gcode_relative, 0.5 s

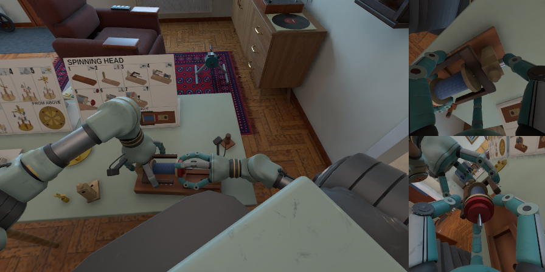R 378 -143 876, 57 82 -7, 21 -23 -95, 62, tips 0 -39 147, 34 20 147, -34 19 146. L 438 -55 872, -5 -4 -100, 56 82 -6, 109, tips 0 57 147, 56 -31 147, -58 -31 147. Base. Head -32 52. Camera 88 -42 1429, 52 -33 -79, -54 -84 0

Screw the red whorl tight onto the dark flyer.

T1 G91 G1 X-1.6 Y1.6 Z-1.4 A-44.3 B-42.3 C22.7 S62.2
T2 G91 G1 X-0.8 Y0.1 Z0.0 A0.0 B0.0 C0.0 S94.4
